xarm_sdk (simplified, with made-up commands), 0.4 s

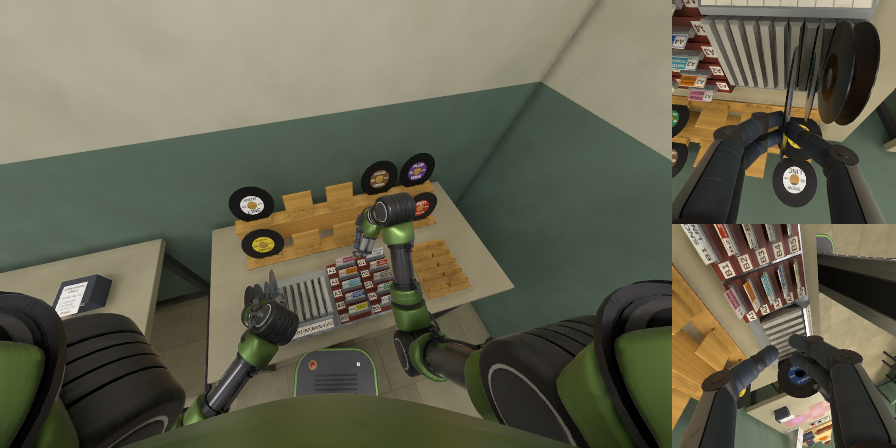R 441 -79 324, -25 28 -93, -97 -8 24, 12, tips 0 -15 145, 12 14 147, -12 14 147. L 301 198 250, 51 1 -86, -16 98 -9, 0, tips 0 7 144, 12 -6 146, -12 -6 146. Base. Camera 102 0 975, 56 -1 -83, -2 -100 0
right.set_servo_cartesian([440.6, -78.6, 324.0, 165.5, 16.9, -89.5])
right.set_gripper_position(78)
right.move_thumb(0.0, -14.8, 145.3)
right.move_index(11.5, 13.6, 147.1)
right.move_middle(-11.5, 14.0, 146.9)
left.set_servo_cartesian([300.8, 198.2, 249.9, -174.0, 30.2, -167.5])
left.set_gripper_position(0)
left.move_thumb(0.0, 7.4, 144.3)
left.move_index(11.5, -6.3, 146.0)
left.move_middle(-11.5, -6.4, 146.1)
base.move(0.0, 0.0, 0.0)

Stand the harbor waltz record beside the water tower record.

right.set_servo_cartesian([441.1, -78.7, 323.7, 165.4, 16.9, -89.6])
right.set_gripper_position(75)
right.move_thumb(0.0, -14.0, 145.3)
right.move_index(11.5, 13.2, 147.1)
right.move_middle(-11.5, 13.6, 146.9)
left.set_servo_cartesian([291.2, 198.4, 242.2, -174.0, 30.3, -166.4])
left.move_thumb(0.0, -6.3, 137.4)
left.move_index(11.5, 4.1, 141.4)
left.move_middle(-11.5, 5.1, 140.7)
